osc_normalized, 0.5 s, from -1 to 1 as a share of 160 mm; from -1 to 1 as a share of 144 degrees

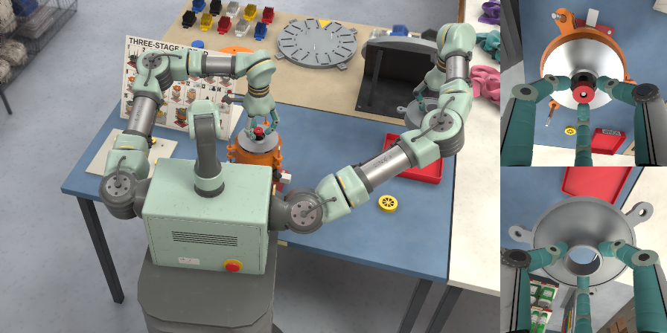R 460 -570 1145, 0 0 -100, -32 -95 0, 43, tips 0 -30 145, 25 14 145, -26 14 145. L 432 -75 1042, 0 0 -100, 84 54 0, 38, tips 0 27 146, 23 -13 146, -23 -14 147. Base. Camera -789 -188 2211, 67 8 -74, 11 -99 0

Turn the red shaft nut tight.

[0.000, 0.000, 0.000, 0.000, 0.000, 0.000, 0.60, 0.000, 0.000, 0.000, 0.000, 0.000, 0.000, 0.000, 0.000, 0.000, -0.003, 0.001, 0.000, 0.000, -0.001, 0.019, 0.47, 0.000, 0.000, 0.000, 0.000, 0.000, 0.000, 0.000, 0.000, 0.000, 0.000, 0.000, 0.000]
